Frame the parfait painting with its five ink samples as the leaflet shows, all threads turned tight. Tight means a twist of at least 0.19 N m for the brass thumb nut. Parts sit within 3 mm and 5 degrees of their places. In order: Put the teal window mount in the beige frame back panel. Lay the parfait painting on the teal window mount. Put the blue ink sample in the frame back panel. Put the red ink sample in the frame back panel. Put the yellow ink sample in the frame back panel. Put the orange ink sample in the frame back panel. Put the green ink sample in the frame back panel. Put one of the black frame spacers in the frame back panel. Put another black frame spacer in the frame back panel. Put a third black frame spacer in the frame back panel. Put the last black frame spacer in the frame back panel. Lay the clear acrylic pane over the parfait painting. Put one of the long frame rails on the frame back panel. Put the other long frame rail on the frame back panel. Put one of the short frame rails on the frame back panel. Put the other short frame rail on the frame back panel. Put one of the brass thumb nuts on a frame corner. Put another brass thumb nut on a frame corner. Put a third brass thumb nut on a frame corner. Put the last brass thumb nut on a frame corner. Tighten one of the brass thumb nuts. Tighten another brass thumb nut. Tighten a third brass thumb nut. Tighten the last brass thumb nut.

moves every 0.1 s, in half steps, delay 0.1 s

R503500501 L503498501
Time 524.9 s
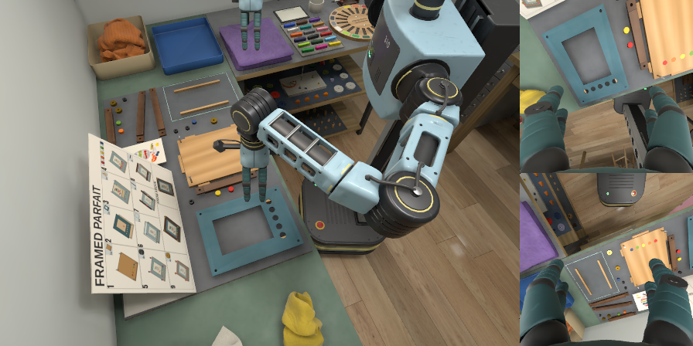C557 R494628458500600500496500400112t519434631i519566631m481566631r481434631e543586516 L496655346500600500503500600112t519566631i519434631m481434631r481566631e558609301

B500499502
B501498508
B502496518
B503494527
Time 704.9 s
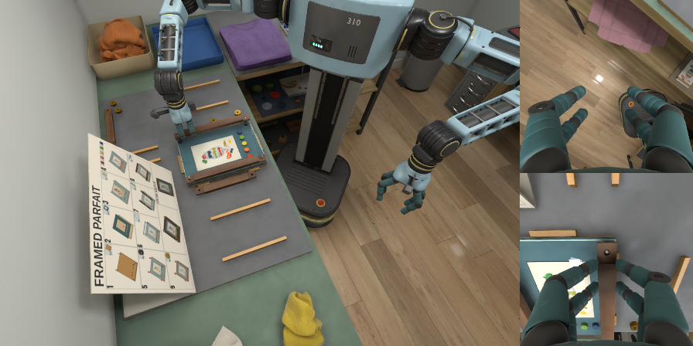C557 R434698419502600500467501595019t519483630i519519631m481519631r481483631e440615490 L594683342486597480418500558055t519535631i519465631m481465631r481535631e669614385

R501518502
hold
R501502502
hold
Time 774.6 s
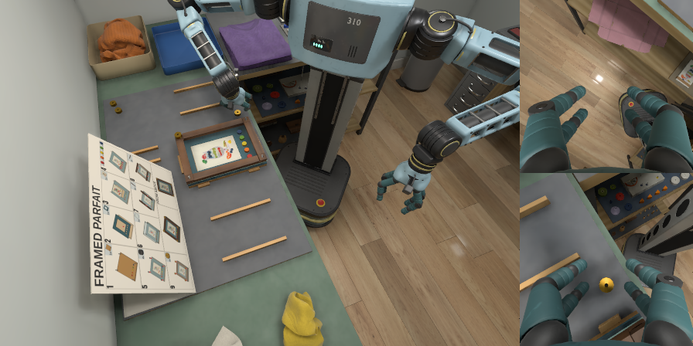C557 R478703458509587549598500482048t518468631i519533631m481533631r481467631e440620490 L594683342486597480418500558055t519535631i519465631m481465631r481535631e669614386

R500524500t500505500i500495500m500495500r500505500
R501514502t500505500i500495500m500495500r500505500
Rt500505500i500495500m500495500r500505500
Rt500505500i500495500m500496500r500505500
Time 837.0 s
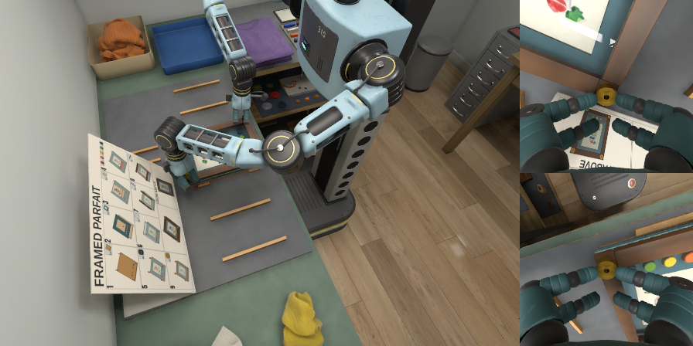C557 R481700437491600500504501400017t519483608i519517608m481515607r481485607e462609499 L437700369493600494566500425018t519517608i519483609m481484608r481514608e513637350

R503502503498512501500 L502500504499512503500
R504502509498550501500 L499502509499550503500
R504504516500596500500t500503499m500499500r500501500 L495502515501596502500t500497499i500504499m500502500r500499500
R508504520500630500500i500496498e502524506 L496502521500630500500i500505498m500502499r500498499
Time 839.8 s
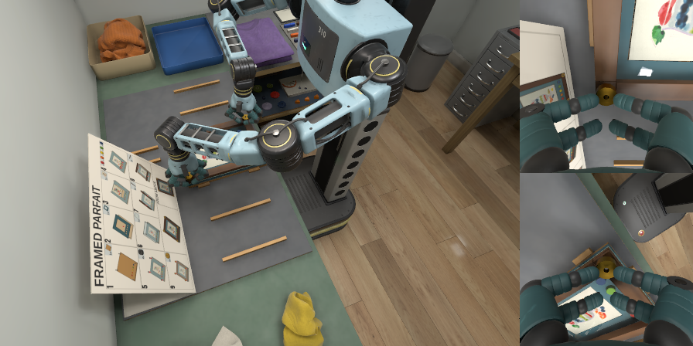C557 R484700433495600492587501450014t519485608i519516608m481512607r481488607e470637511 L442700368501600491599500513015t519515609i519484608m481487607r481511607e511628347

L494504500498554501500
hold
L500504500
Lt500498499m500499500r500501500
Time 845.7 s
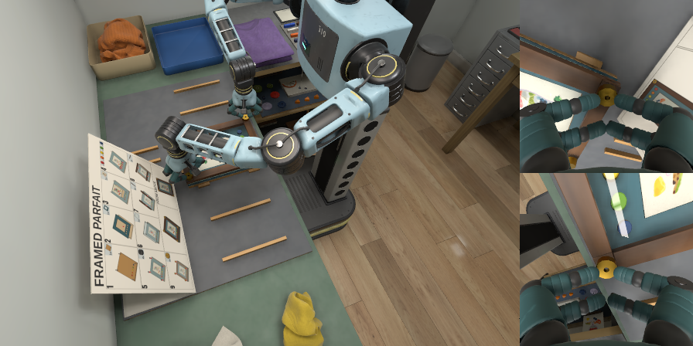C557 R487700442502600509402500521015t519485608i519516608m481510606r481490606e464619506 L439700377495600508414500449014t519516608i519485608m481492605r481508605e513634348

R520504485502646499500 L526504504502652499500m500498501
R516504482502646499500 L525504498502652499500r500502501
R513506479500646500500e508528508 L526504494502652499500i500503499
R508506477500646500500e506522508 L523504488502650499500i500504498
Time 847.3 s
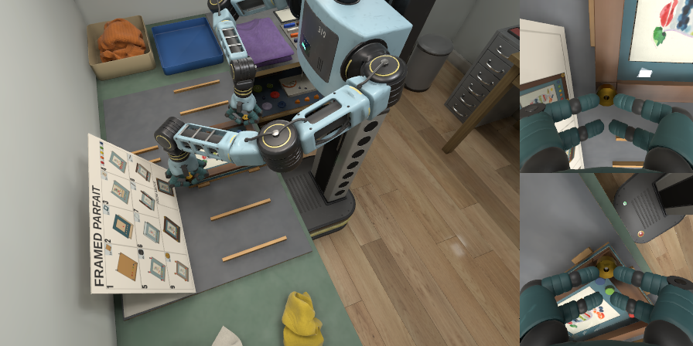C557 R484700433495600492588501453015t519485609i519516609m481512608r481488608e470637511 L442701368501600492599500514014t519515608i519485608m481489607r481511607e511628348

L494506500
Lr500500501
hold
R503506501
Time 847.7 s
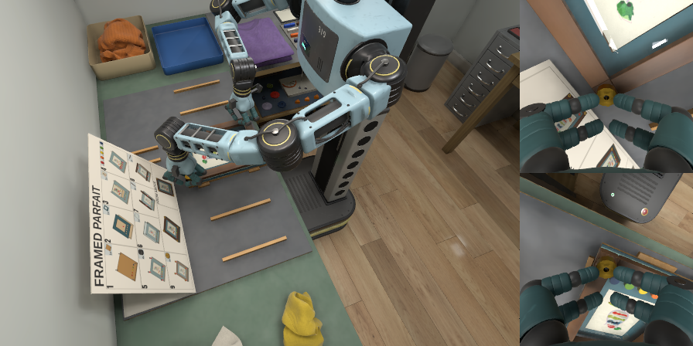C557 R482700434493600494568500427015t519485609i519516609m481512608r481488608e471639511 L440701368498600491598500480014t519515608i519485608m481489607r481511607e511627347

Ri500498500 Li500503499
Rt500501500i500499500 Lt500499500i500501500
Rt500499500i500501500m500501500r500499500 Lt500501500i500499500m500499500r500501500
R502506499500494500500t500496500i500503500m500504500r500496500 L504506498497494499500t500504500i500497500m500497500r500503499
R504506498500482500500t500494500i500506500m500506500r500494500 L504504500497482499500t500506500i500494500m500494500r500506499
R511504495500442500500t500491501i500509501m500508501r500491501 L513504499499442498500t500509502i500491502m500490501r500509501
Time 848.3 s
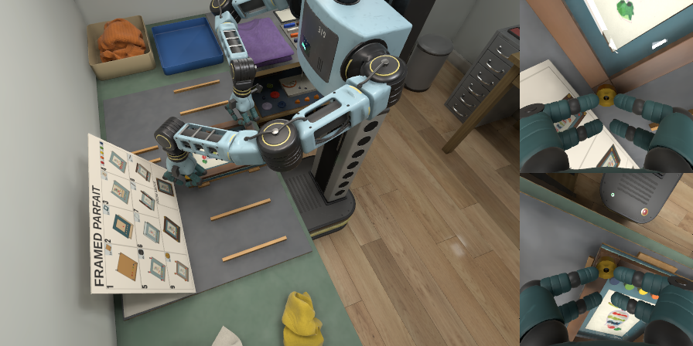C557 R482701434493600494570501429018t519482608i519517607m481515608r481485608e471639511 L440701368499600491599500483018t519518608i519483606m481487607r481513607e511628348

R518502490498402501500i500510502m500507501 L520502500500398500500i500490503r500508502
R522500491498370501500t500498501 L526500504500366500500t500502501i500495502m500494501r500506502
R526498494498358501500i500501501m500503501e487470495 L525498509498354501500i500500501m500497501r500504501
R526500500500356500500i500498500e486468493 L523498514500350500500m500498501
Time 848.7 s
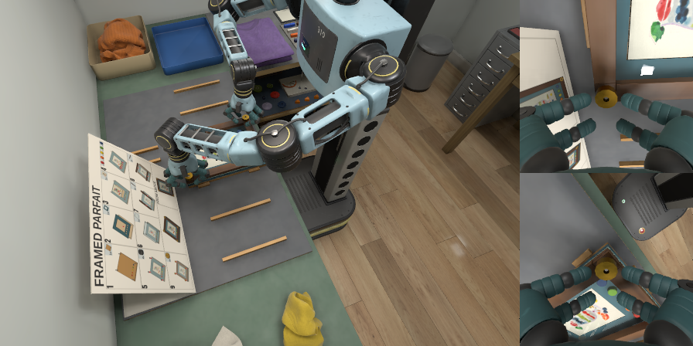C557 R485701432498600491599500486032t519477609i519525609m481521609r481478609e469636511 L444701369505600492588499548031t519523609i519476609m481479608r481521609e511629348

R526500504500356500500i500498500e485468491 L518498518500350500500
R524500510500356500500 L515500520500350500500
R521498513500354500500 L509500522499350498500
R518498516500354500500 L506500524499350498500
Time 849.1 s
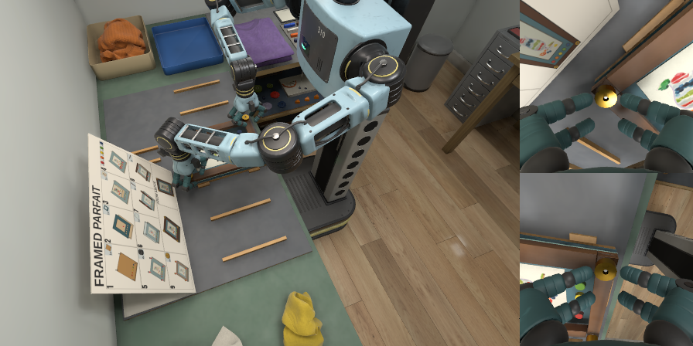C557 R490701434506600493575500566030t519477609i519523609m481522609r481478609e467631510 L446701372509600499518500598029t519523609i519477609m481478609r481522609e512630348

R513498521500354500500 L500498526500350500500
R509500522500356500500 L495498524498350501500
R506500524500356500500e490470487 L489498520500350500500
R499500524500356500500 L485500517500350500500
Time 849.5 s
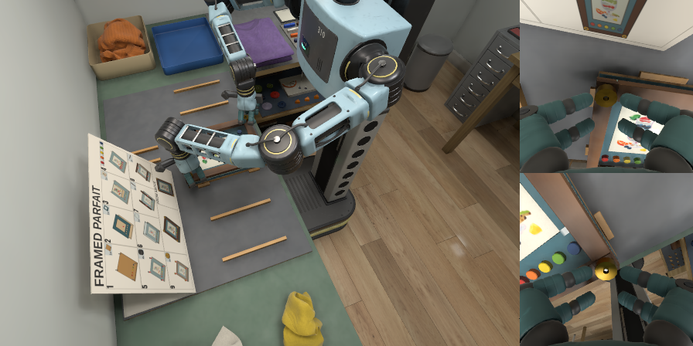C557 R491701437509600500499501600029t519477609i519523609m481522609r481478609e466627508 L445701376507600506435500576029t519523609i519477609m481478609r481522609e512632348

R494500522500354500500 L481500512500350500500
R489500520500354500500 L480500508500350500500e502516506
R485500517500354500500 L477498503500350500500
R482498514500356500500 L480498498500350500500
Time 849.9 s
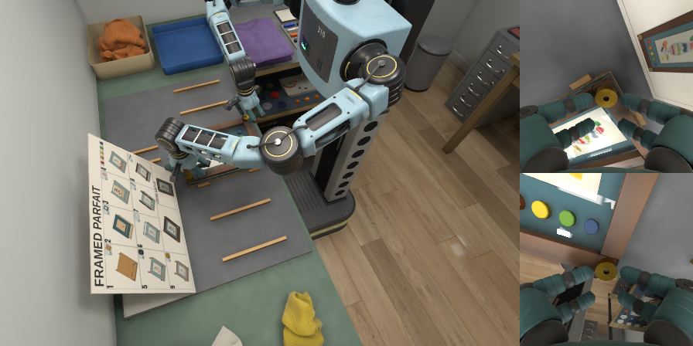C557 R489701441506600507424501565029t519477609i519523609m481522609r481478609e464622506 L441701378500600509400500498029t519523609i519477609m481478609r481522609e513634348

R480498510501356502500 L480498493500350500500
R480498504501356502500e492468482 L482500488500350500500
R478500500501354502500 L484500483500350500500
R478500494500354500500 L489500479500350500500
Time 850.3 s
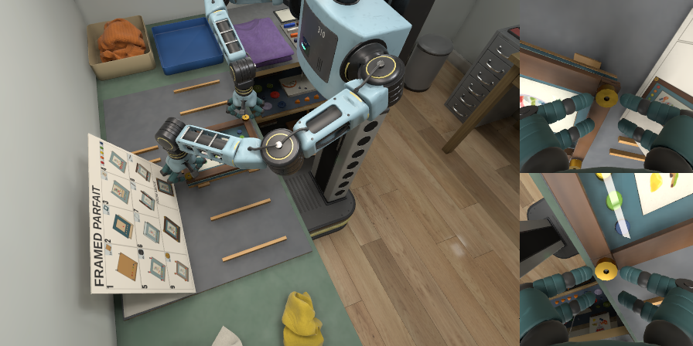C557 R485701442498600509401500485029t519477609i519523609m481522609r481478609e463617504 L437701376493600506438500421029t519523609i519477609m481478609r481522609e513635349

R481500491502356499500 L494498476500350500500
R483498485500356500500 L499498477500350500500
R486498482500356500500 L505498476498350501500
R492498480500354500500 L510500478498350501500
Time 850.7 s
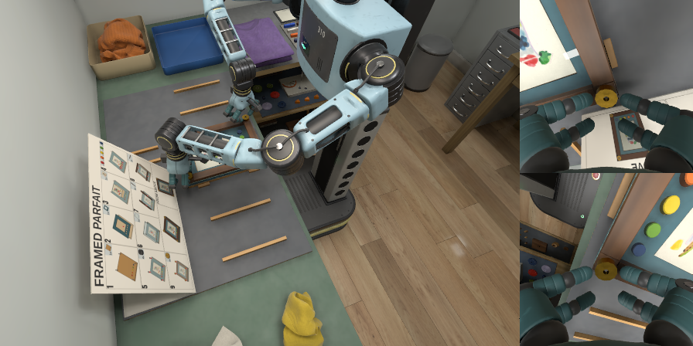C557 R482701440492600505446500416029t519477609i519523609m481522609r481478609e463612501 L436701372491600498522500402029t519523609i519477609m481478609r481522609e513636349

R496500480501362502500e498468479 L514498481500358500500
R499498483501402502500e498474484 L512498486500400500500
L508498492500448500500
R501498497500484500500
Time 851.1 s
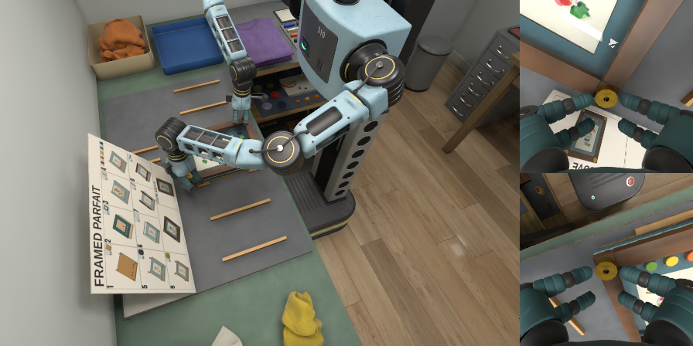C557 R481701437490600500507500400029t519477609i519523609m481522609r481478609e462608498 L438701369494600493577500436029t519523609i519477609m481478609r481522609e514637349

R501500502
L503500503500500500500
R503500501
hold
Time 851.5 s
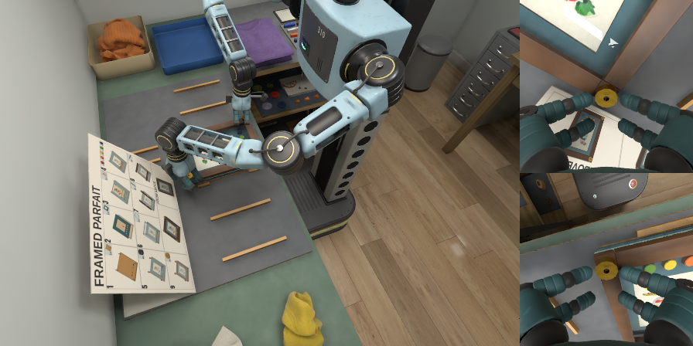C557 R481701437490600499509500400029t519477609i519523609m481522609r481478609e462608499 L438701369494600493578500437029t519523609i519477609m481478609r481522609e514638349

hold
L502498499
R503498501500502500500t500505499i500495500m500495500r500505500 Lt500495500i500505500m500505500r500495500
R503498501500504500500 L501496502500502500500
Rt500505500i500495500m500495500 L501496502500504500500t500495500i500505500m500505500
R503500501500506500500t500501500i500495500m500495500r500505500 L501496502500506500500t500500499i500505500m500505500r500495500
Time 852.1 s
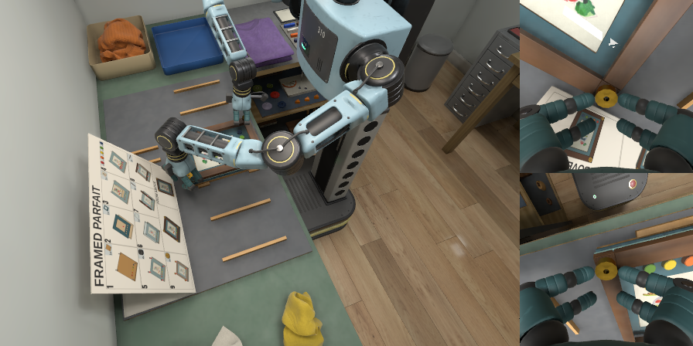C557 R481701437490600499507500400022t519481609i519520609m481519609r481482609e462608499 L438701369494600493577500437022t519519609i519481609m481481609r481519609e513637349

R503500501500506500500t500504497i500494496m500494496r500506496 L503498501500506500500t500497498i500504497m500503498r500497498
R501500502500506500500t500508494i500488491m500489492r500511492 L503498501500506500500t500493495i500510493m500509494r500491494
R502500506500530500500t500511492i500485488m500487489r500512490 L500500504500532500500t500489492i500515487m500513489r500487489
R504500514500574500500t500507496i500490493m500493495r500506495 L496498510500576500500t500491494i500513490m500510492r500490492
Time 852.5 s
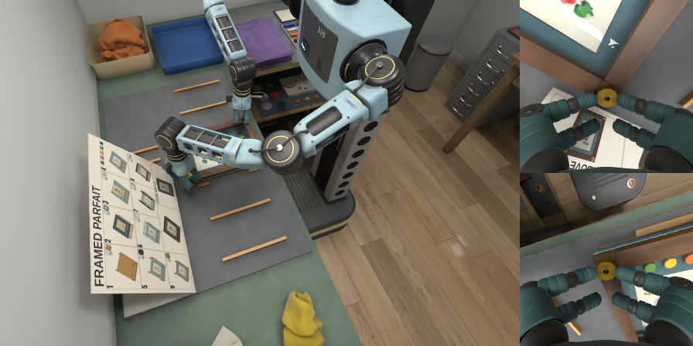C557 R481701437491600500504500400015t519484607i519515607m481510605r481490604e462608499 L438701369494600493575500434016t519516607i519484608m481487606r481513606e513637349

R508502518500616500500t500508497i500489494m500496499r500504499 L492502516500618500500t500492497i500511494m500506498r500494498
R511502521500638500500m500499502r500502502 L494500522500642500500t500492496i500512493
R517502521500644500500t500507497i500489495r500501502 L497502525501650502500t500492497i500511494m500501502r500500502
R520504518500646500500t500507497i500490495m500500501 L504502524501652502500t500493497i500510495m500500501r500500502
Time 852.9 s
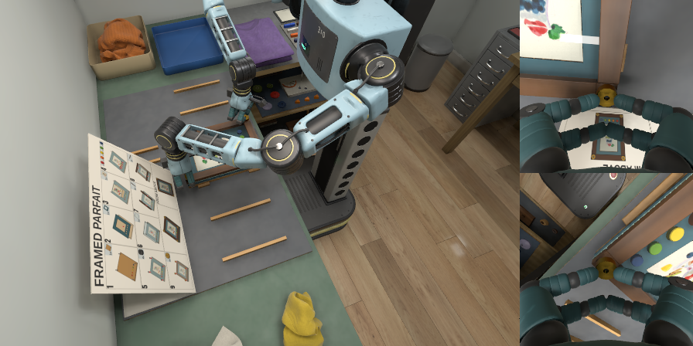C557 R482701440493600505443500418015t519484607i519516607m481506603r481493603e463613502 L436701372491600498518500402014t519516607i519485607m481494603r481507603e513636349

R522504512500646500500t500505498i500491496m500501501r500499501 L508502525501650502500t500494498i500508496m500499502r500502502
R525504509500646500500i500493497m500502502r500498502e505528511 L514502522500650500500t500495498i500507497m500498502r500502502
R525504503502646499500t500504499i500494498m500503502r500497502 L517504521500650500500t500496499i500506498m500497502r500503502
R527504497502646499500t500503499i500495498m500503502r500497502 L522504517502652499500t500497499i500504498m500496502r500503502
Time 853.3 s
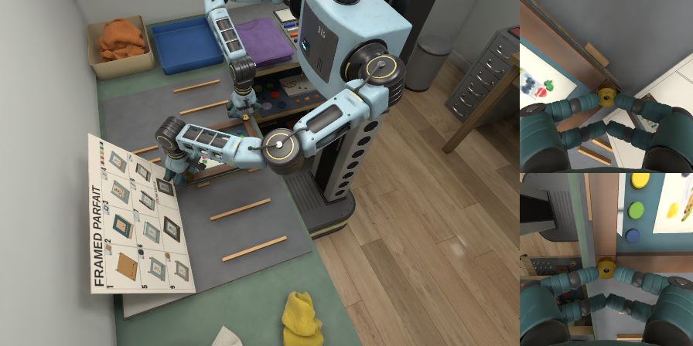C557 R486701442499600508401500489015t519485608i519516608m481508605r481492605e463617505 L437701376493600505436500423014t519516608i519485608m481492605r481508605e513634349

R526504494502646499500i500496499m500503502r500497502 L524504512503652501500m500496502r500504502
R523504488502646499500t500502500 L526504506502652499500i500503499
R520504485502646499500m500502501r500498501 L527504502500650500500
R516504482500646500500e508528508 L526504496500650500500
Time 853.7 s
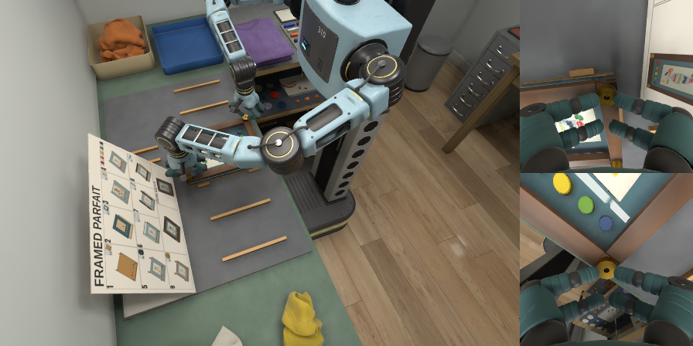C557 R490701441506600506426500568015t519485608i519516608m481511607r481489607e465623507 L441701378500600509400500502014t519516608i519485608m481489607r481512607e512633348

R511506480500646500500e508526508 L525504492502650499500i500504498m500501499r500499499
R508506477500646500500i500497499e508526508 L522504486502652499500i500505498
R502506478499646498500i500496499e510528509 L518504482502652499500
R497506477499646498500t500502499e510530509 L515504479500652500500t500497499r500499500
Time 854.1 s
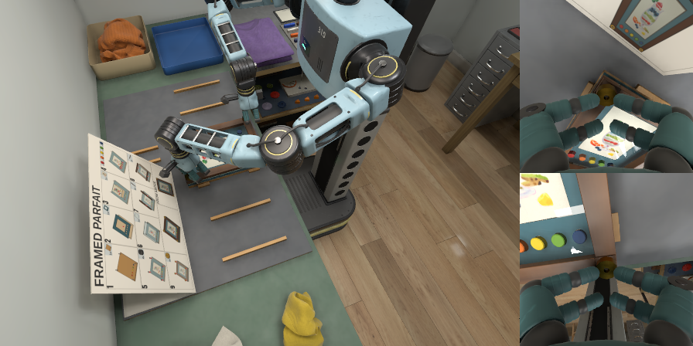C557 R491701437508600500503500600015t519485608i519516608m481512607r481488607e466627508 L445701376507600505438500579014t519515608i519485608m481489606r481512606e512632348

R492506480499646498500e510530509 L508504477500650500500
R489506483499646498500m500499500e510528509 L503504477500650500500
R485506485499646498500t500503499r500501500 L497504477499650498500
R481506491499646498500i500495498 L493504479499652498500
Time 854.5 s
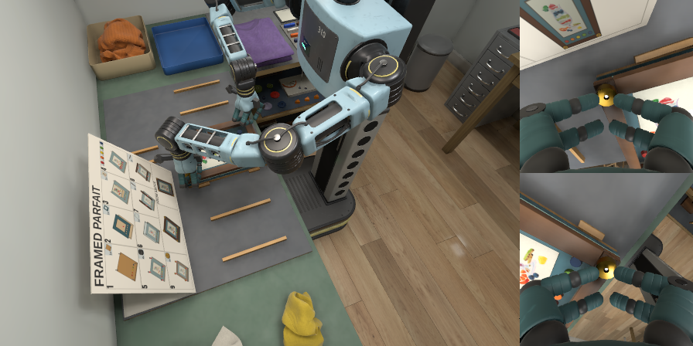C557 R490701434506600494570500571015t519484608i519516608m481512607r481488607e467630509 L446701372508600499511500599014t519515608i519485608m481489606r481511606e512630347

R481506495499648498500r500501499 L488504481499652498500
R478506500500648500500 L485504485499652498500
R478506505500646500500 L481504491500650500500i500505498r500501500
R480506510498646501500e515528505 L478504494500650500500m500499501r500501501
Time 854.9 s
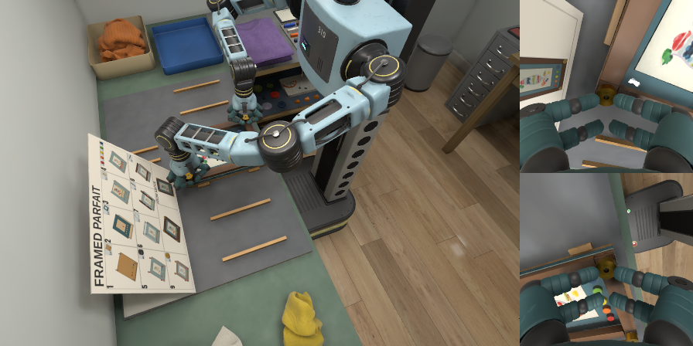C557 R485701432498600492598500483015t519484608i519516608m481511607r481489607e470636511 L443701369504600492589500545014t519515608i519485608m481489606r481511606e511628347

R485506511498620501500i500496499r500500501 L482504499500624500500i500504499
R492506508498576501500 L489504500498578501500
hold
hold
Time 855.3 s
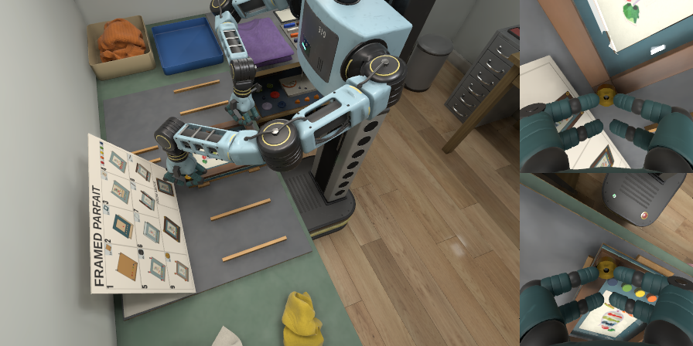C557 R483701434494600494571500429015t519485608i519516608m481511607r481489607e471639512 L440701368499600492599500484014t519515608i519485608m481489607r481512607e511627347

hold
Rr500499500
Rt500501500i500498500 Lt500499500i500502499
Rt500500501i500500501r500501500 Lt500501500i500500499
R502506499500496500500t500498500i500502500m500502500r500498500 L502504499500496500500t500502500i500498500m500498500r500502500
R504506498500492500500t500495500i500505500m500505500r500496500 L504504498500492500500t500505500i500495500m500495500r500505500
R507504495500464500500t500492501i500508501m500510501r500490501 L508504499500464500500t500508501i500492501m500491501r500509501
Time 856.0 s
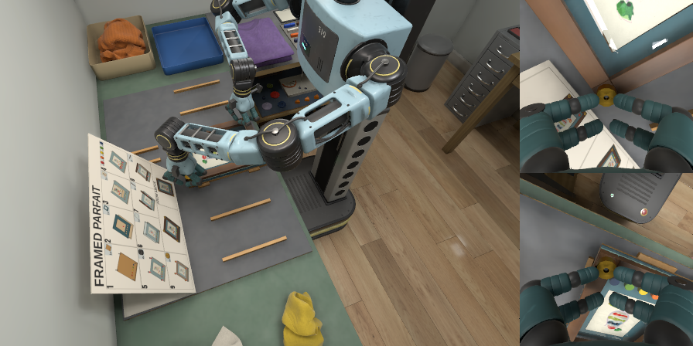C557 R483701434494600494569500427015t519484608i519516607m481511607r481489607e471639512 L440701368498600491598500481015t519516607i519484607m481488607r481512607e511627347

R512504493498422501500t500491502i500510502m500509501r500490501 L517502499499418498500t500509501i500491501m500491501r500508501
R518500490498382501500t500493501i500508502m500507501 L523500503499378498500t500504501i500493501m500493501r500506501
R526500494498362501500t500499501i500501501m500504501r500496501e487470495 L527498508499358498500i500498501m500496501r500504501
R526498496498356501500t500502500e485468491 L524498512498352501500t500499501i500501501
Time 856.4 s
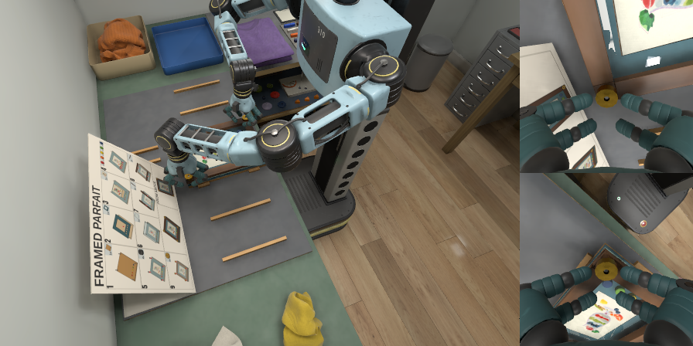C557 R484702433497600492594500466033t519475609i519525609m481521608r481479608e470637511 L442701368503600492596499528032t519524608i519476608m481479608r481521608e511628348

R527498502500356500500e485468491 L521498515498350501500
R525498507500356500500e488472492 L517500519498350501500
R522500512500356500500e488472492 L512500523500350500500
R520500516500356500500 L508500525500350500500
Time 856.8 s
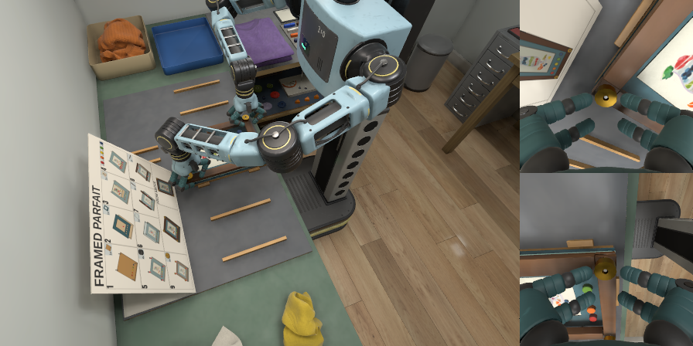C557 R489701433505600492587500548029t519477609i519523609m481522609r481478609e467631510 L446701371508600496539500592030t519523609i519477609m481478609r481522609e512630348

R517500519500354500500 L502498525500350500500
R511498521500354500500 L497498523500350500500
R506500524500356500500 L491498521500350500500
R501500523500356500500 L488500518500350500500
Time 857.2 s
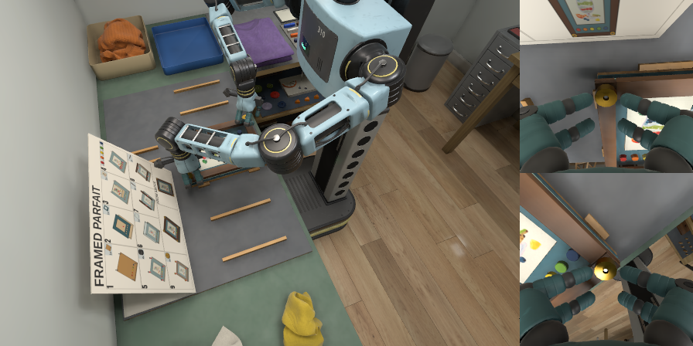C557 R491701436509600498520500598029t519477609i519523609m481522609r481478609e466627508 L445701375508600504453500588030t519523609i519477609m481478609r481522609e512632348

R497500523500356500500e490470487 L483500516500350500500e503518507
R491498521500354500500 L481500512500352500500
R489498520500354500500 L479500507500352500500
R485500515500356500500 L478498500500350500500
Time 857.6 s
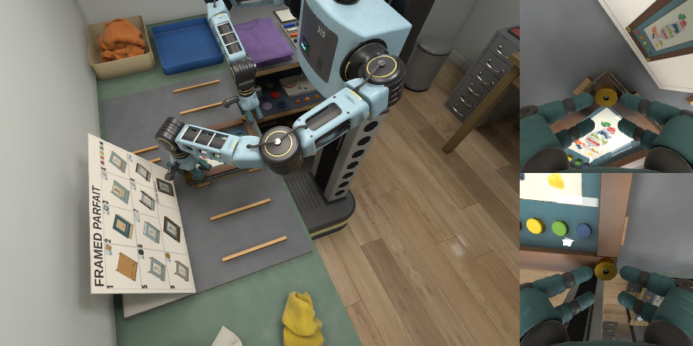C557 R490701440507600505440500580029t519477609i519523609m481522609r481478609e464622506 L442701378502600509402500520030t519523609i519477609m481478609r481522609e513634348

R481500512500356500500 L478498494500350500500
R479500507500356500500 L480498489500350500500
R477498503500354500500e494470481 L483500485500350500500
R480498498501356502500e493466479 L488500481500350500500
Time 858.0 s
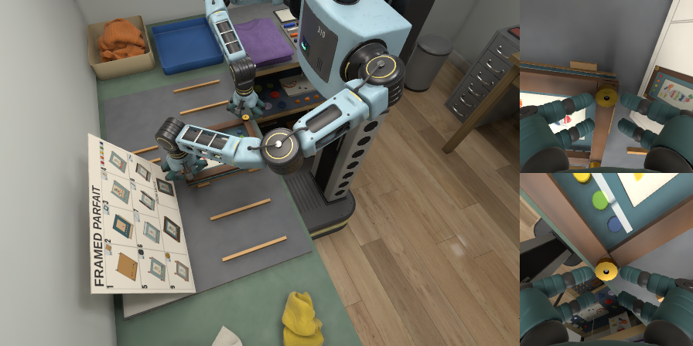C557 R486702442501600509400500507029t519477609i519523609m481522609r481478609e463618504 L438701377495600507422500437030t519523609i519477609m481478609r481522609e513635349

R480498493501356502500 L492498480498350501500
R482500488500356500500 L497498477498350501500
R484500483500354500500 L503498477500350500500
R488500481500356500500 L508500477500350500500
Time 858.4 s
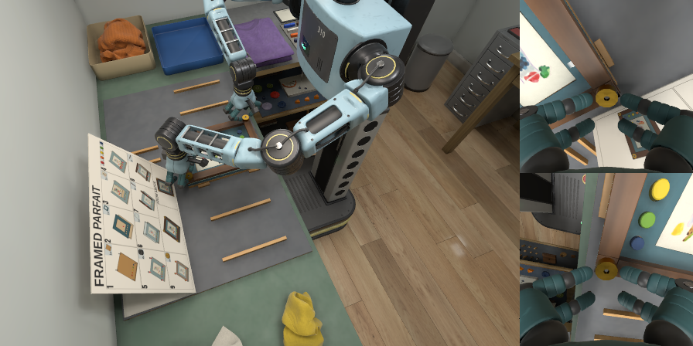C557 R483702441494600506430500429029t519477609i519523609m481522609r481478609e463613501 L436701373491600500500500400030t519523609i519477609m481478609r481522609e513636349

R493498479500356500500 L512498478500350500500
R498498479500380500500 L512498482500378500500
R501498487500426500500 L509498490500424500500
hold
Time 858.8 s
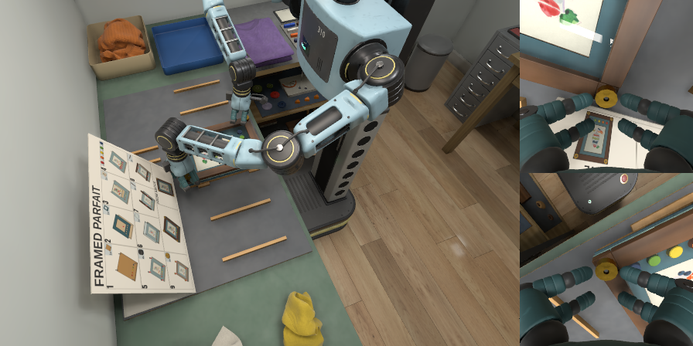C557 R481701437491600500501500400029t519477609i519523609m481522609r481478609e462609499 L438701369494600494572500431030t519523609i519477609m481478609r481522609e514637349

R503500501
hold
hold
R501500502501502502500t500505500i500495500m500495500r500505500 L503498501498502501500t500495500i500505500m500505500r500495500
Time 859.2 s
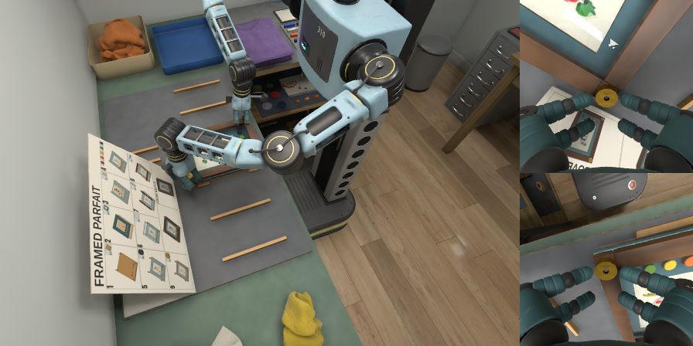C557 R481701437491600499508500400029t519477609i519523609m481522609r481478609e462609499 L438701369495600493578500437030t519523609i519477609m481478609r481522609e514637350

R501498502501504502500 L503498501498504501500
Rt500505500i500495500r500505500 L500498500498506501500t500495500i500505500
R503498501500506500500i500499500m500495500r500505500 L500500500500506500500t500499500i500505500m500505500r500495500
R503500501500506500500t500504497i500493495m500494496r500506496 L501500502500506500500t500497498i500504497m500503498r500497498
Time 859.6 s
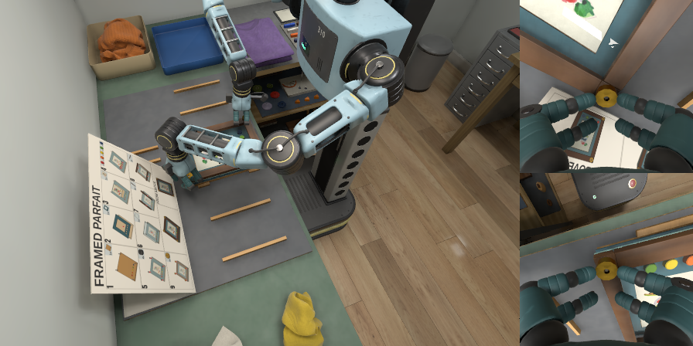C557 R481701437490600500506500400021t519482609i519519610m481518609r481483609e462609499 L438701369494600492576499435021t519519610i519481609m481482609r481518609e513637350

R502500504500514500500t500508494i500486491m500489492r500511492 L501500502500514500500t500493495i500510493m500509494r500491494
R504500509500552500500t500510492i500484488m500488490r500512489 L497500508500554500500t500489491i500515488m500513489r500487489
R505500517500596500500t500507496i500488492m500493495r500507495 L493498514501598502500t500490493i500513490m500510492r500490492
R509502522500630500500t500507497i500489494m500496499r500504499e502522510 L493502520501632502500t500493497i500511495m500506498r500494498
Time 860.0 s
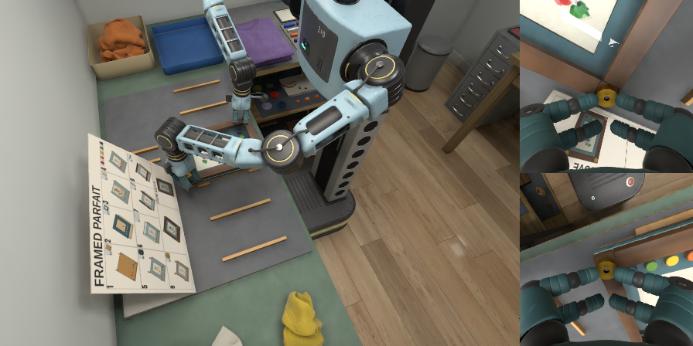C557 R481701438491600501489500401014t519485607i519516607m481507602r481493601e462610500 L437701370493600494564500423015t519516607i519485607m481492602r481508602e513637350

R514502522501642502500m500499502r500501502 L497502523501646502500t500492497m500502502
R518502518501646502500t500506498i500490495m500500502r500500502 L502502525500650500500i500510495m500500502r500500502
R521502515500646500500i500491496m500501502r500499502 L506502526500652500500t500493498i500510496m500500502r500500502
R524504510500646500500t500504499i500492497m500502502r500498502 L512504523500650500500t500494498i500509496m500499501r500501501
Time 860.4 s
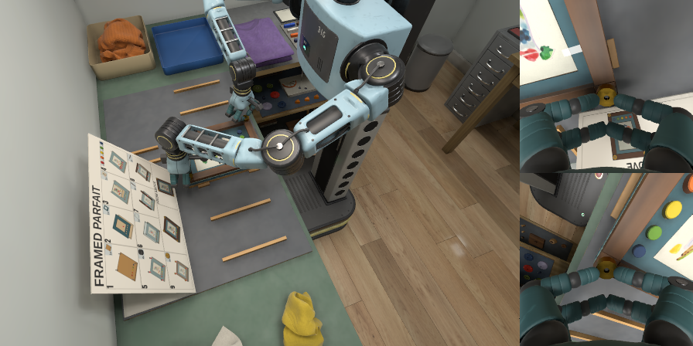C557 R483701441494600508420500440014t519485607i519516607m481507604r481493604e463614503 L436701374491600501485500401015t519515608i519485608m481493603r481507603e513635349

R525504507500646500500i500494497m500503502r500498502 L516504522501650502500t500495499i500507497m500498502r500502502
R524504501502646499500t500503499i500495498m500503502r500497502 L520504518501650502500t500496499i500505498m500497502r500503502
R524504496502646499500t500502500m500503502r500497502e506530510 L523504514501652502500t500497499i500504498m500496502r500504502
R522504491502646499500i500496499m500503502r500497502e506526508 L525504509500652500500m500496502r500504502
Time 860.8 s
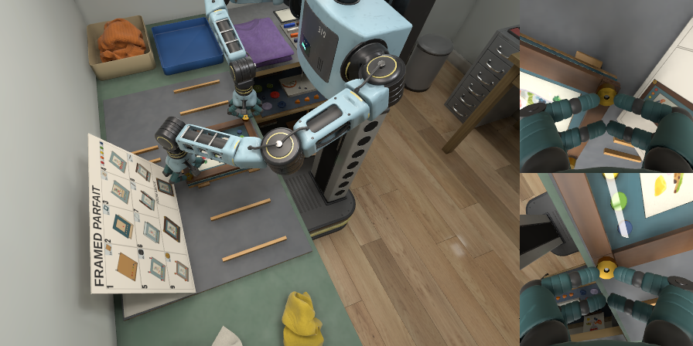C557 R487701442501600509401500511014t519485608i519516608m481509606r481491605e464619505 L438701377494600507420500440014t519516608i519485608m481492605r481508605e513635348

R521504487502648499500i500497499e506526510 L528506504502650499500t500498500i500503499m500497502r500503502
R517504484500648500500i500496499e508528510 L527504497502650499500
R512504482502648499500 L525504492502650499500
R507504480502646499500 L523506488500650500500
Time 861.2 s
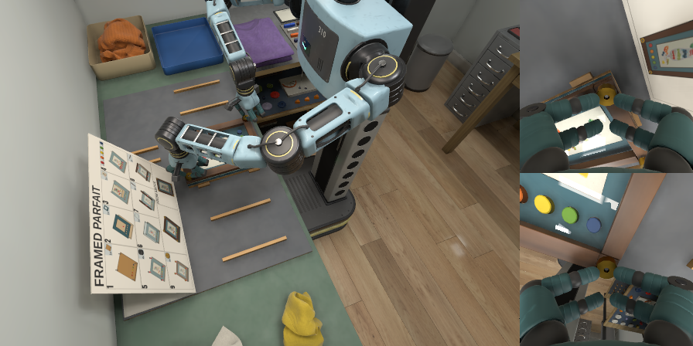C557 R491701440508600504452500588014t519485608i519516608m481512607r481489607e465624507 L443701378503600509406500534015t519515608i519485608m481488607r481512607e512633348

R503506477500646500500 L519506483500650500500
R497506477500646500500 L516506480499650498500
R493506479500648500500 L510506478499652498500
R489506483499648498500e511526511 L505506476499652498500
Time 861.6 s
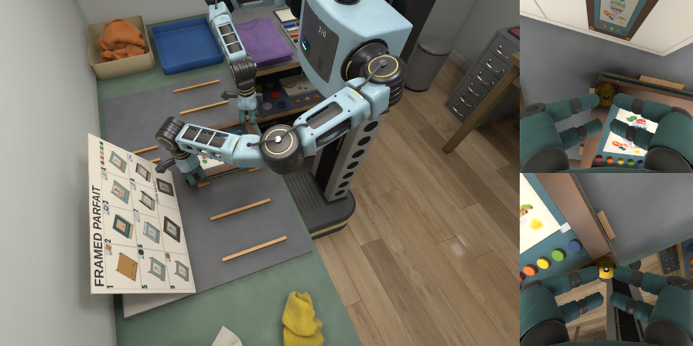C557 R491701435508600496535500594014t519485608i519515608m481512607r481489607e467629509 L446701375508600503467500594015t519515608i519484608m481488607r481512608e512631348

R485506485499648498500e510524509 L501506476501652497500
R481506491499646498500 L494506476499650498500
R478506494499646498500 L489506479499650498500
R478506498500646500500 L484506483500650500500
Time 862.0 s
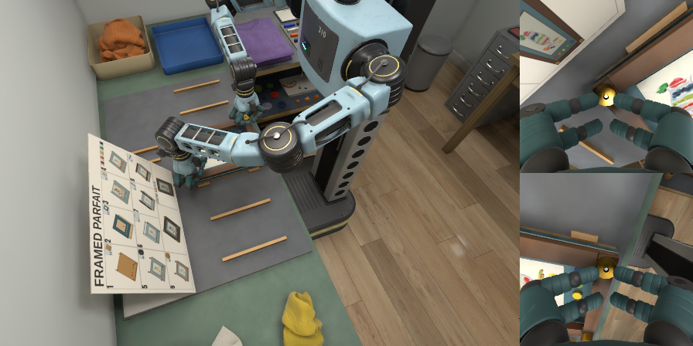C557 R488701433503600491594500535014t519485608i519515608m481512607r481489607e468633510 L445701370507600495552500585015t519515608i519484608m481488607r481512608e511629348

R478506505498648501500 L481506486499650498500
R478506509498648501500e515528509 L479506491497650499500
R481506512498640501500e512524508 L479506496498642501500
R488506512498600501500 L485506500498602501500
